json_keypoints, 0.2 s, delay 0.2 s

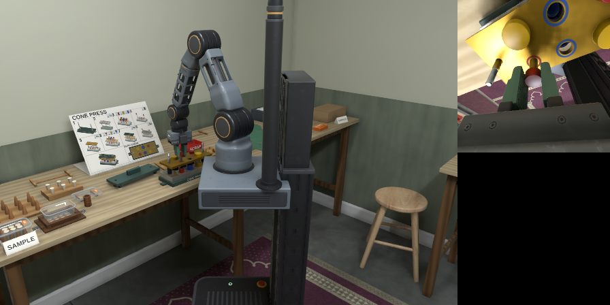R 295 -234 136, 0 0 -100, -87 -50 0, 21. Base. Camera 59 1339 733, 1 -93 -35, -100 -1 -1
{"arm": {"points": [295.0, -233.6, 255.7, 312.8, -223.7, 135.7, 277.2, -244.1, 135.7]}, "base": [0.0, 0.0, 0.000]}

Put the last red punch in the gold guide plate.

{"arm": {"points": [294.5, -233.2, 244.6, 303.3, -228.6, 124.6, 285.9, -238.6, 124.6]}, "base": [-0.3, 0.0, -0.001]}
